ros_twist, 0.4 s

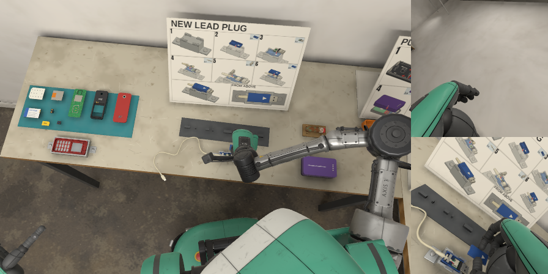R 422 -34 53, 0 0 -100, 97 -25 0, 6, tips 18 32 107, 18 60 108, 7 44 64, -10 42 58, -22 41 52. L 263 548 246, 88 -48 6, -43 -83 -35, 96, tips 15 12 123, 21 -106 124, 4 -106 125, -13 -107 122, -28 -104 102. Camera 166 113 1012, 30 -5 -95, -14 -99 1

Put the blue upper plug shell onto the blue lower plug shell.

right_twist: {linear: {x: -0.026, y: 0.061, z: -0.043}, angular: {x: 0.03, y: 0.01, z: 0.00}}
right_gripper: {position: 0.000}
right_thumb: {thumb_x: 0.000, thumb_y: 0.000, thumb_z: 0.000}
right_index: {index_x: 0.000, index_y: 0.000, index_z: 0.000}
right_middle: {middle_x: 0.000, middle_y: 0.000, middle_z: 0.000}
right_ring: {ring_x: 0.000, ring_y: 0.000, ring_z: 0.000}
right_little: {little_x: 0.000, little_y: 0.000, little_z: 0.000}
left_twist: {linear: {x: 0.000, y: 0.000, z: 0.000}, angular: {x: 0.00, y: 0.00, z: 0.00}}
left_gripper: {position: 0.096}
left_thumb: {thumb_x: 0.000, thumb_y: 0.000, thumb_z: 0.000}
left_index: {index_x: 0.000, index_y: 0.000, index_z: 0.000}
left_middle: {middle_x: 0.000, middle_y: 0.000, middle_z: 0.000}
left_ring: {ring_x: 0.000, ring_y: 0.000, ring_z: 0.000}
left_little: {little_x: 0.000, little_y: 0.000, little_z: 0.000}
